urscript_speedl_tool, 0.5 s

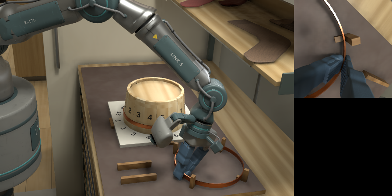R 124 674 840, -27 95 -14, -82 -30 -48, 3. Base. Camera 701, 2 46 89, 100 -5 0

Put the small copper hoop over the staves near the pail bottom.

speedl(in_tool([-0.001, 0.013, -0.049, 0.31, 0.01, 0.00]), a=5)
rq_move(255)
set_base([0.000, 0.000, 0.000])
